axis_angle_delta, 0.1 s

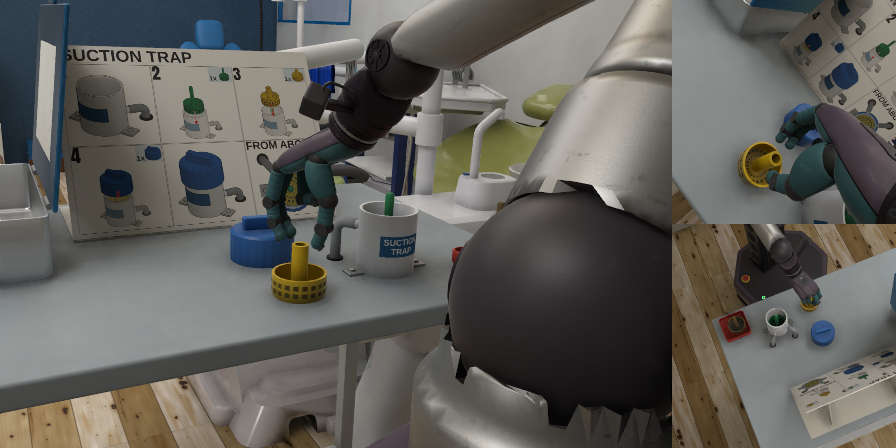R 482 -221 76, 0 0 -100, 100 9 0, 36, tips 15 21 124, 24 72 125, 6 72 125, -10 40 66, -21 39 60. Camera -52 284 312, 66 -70 -29, -72 -70 5

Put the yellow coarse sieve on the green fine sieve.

position: 0.0 0.0 -1.7; rotation: -0.80 -0.59 -0.09 0.1; thumb: 0.0 0.0 0.0; index: 0.0 0.0 0.0; middle: 0.0 0.0 0.0; ring: 0.0 0.0 -0.1; little: 0.0 0.0 0.0
